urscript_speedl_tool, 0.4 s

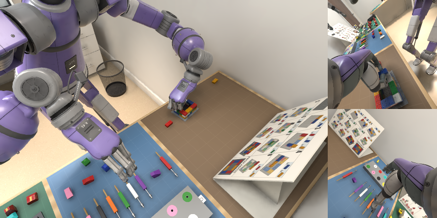R -139 430 231, 0 100 0, 85 0 -52, 96, tips 15 -12 123, 21 106 124, 4 106 125, -13 107 122. L 36 619 556, 0 100 0, 70 0 71, 4, tips 18 -32 107, 18 -59 108, 7 -44 63, -10 -43 56. Base. Camera 655, -3 75 67, 100 4 0

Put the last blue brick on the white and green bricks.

speedl(in_tool([0.000, 0.000, 0.000, 0.00, 0.00, 0.00]), a=5) # right
rq_move(0) # right
set_thumb([0.000, 0.000, 0.000]) # right
set_index([0.000, 0.000, 0.000]) # right
set_middle([0.000, 0.000, 0.000]) # right
set_ring([0.000, 0.000, 0.000]) # right
speedl(in_tool([0.000, 0.001, 0.006, 0.00, -0.02, 0.02]), a=5) # left
rq_move(255) # left
set_thumb([0.000, 0.000, 0.000]) # left
set_index([0.000, 0.000, 0.000]) # left
set_middle([0.000, 0.000, 0.000]) # left
set_ring([0.000, 0.000, 0.000]) # left
set_base([0.000, 0.000, 0.000])
